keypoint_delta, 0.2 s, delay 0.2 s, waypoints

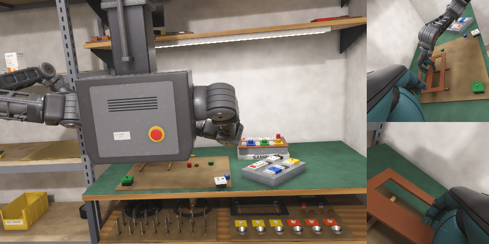R -156 442 1468, -1 100 0, 8 0 100, 32, tips 16 25 124, 23 71 125, 6 71 125, -10 41 59. L -489 208 1311, -1 100 1, -92 0 -40, 96, tips 15 12 123, 21 -106 124, 4 -106 125, -13 -107 122. Base. Camera 538, -2 21 98, 100 8 0

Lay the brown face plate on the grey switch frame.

R589490470506500515498500485t501515496i500490498m500492498r500501497 L500500500501499500501500500 B500500500
